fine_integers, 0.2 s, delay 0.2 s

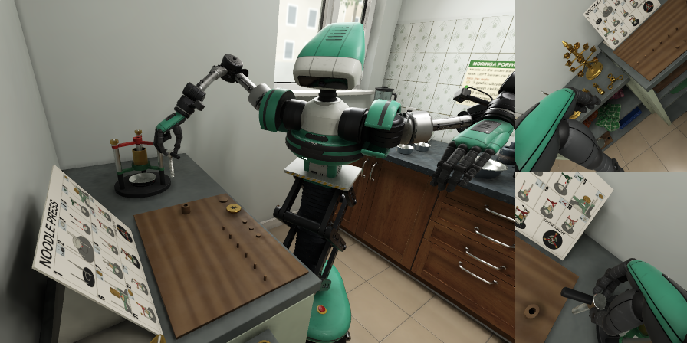R 453 -402 229, 0 1 -100, 92 -40 0, 18, tips 15 31 124, 24 63 125, 6 64 125, -10 43 56, -22 42 51. L 322 411 322, 1 0 -100, -87 50 -1, 96, tips 15 12 123, 21 -106 124, 4 -106 125, -13 -107 122, -28 -104 102. Base. Camera 1003 339 539, -77 -51 -39, -57 82 5
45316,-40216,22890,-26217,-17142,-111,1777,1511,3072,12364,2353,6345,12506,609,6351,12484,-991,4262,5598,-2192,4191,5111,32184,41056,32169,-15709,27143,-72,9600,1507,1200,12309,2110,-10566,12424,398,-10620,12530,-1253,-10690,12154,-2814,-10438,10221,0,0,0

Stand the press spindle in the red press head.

44378,-49168,29196,-23333,-21049,-47,276,1648,4971,11743,2212,5305,12144,547,5517,12105,-999,4298,5575,-2160,4201,5124,32189,41146,32131,-15710,27138,-69,9600,1506,1198,12309,2112,-10565,12424,395,-10618,12530,-1256,-10691,12154,-2815,-10437,10222,2,-1,1
